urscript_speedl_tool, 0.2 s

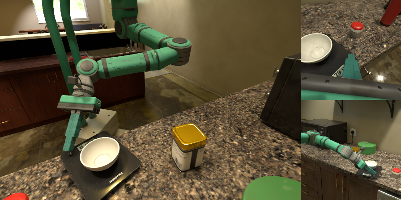R -267 362 338, -13 65 -75, -99 0 17, 0. Camera 408, -1 50 86, 100 3 0

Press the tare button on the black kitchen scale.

speedl(in_tool([-0.025, -0.001, 0.023, 0.00, 0.00, 0.00]), a=5)
rq_move(254)
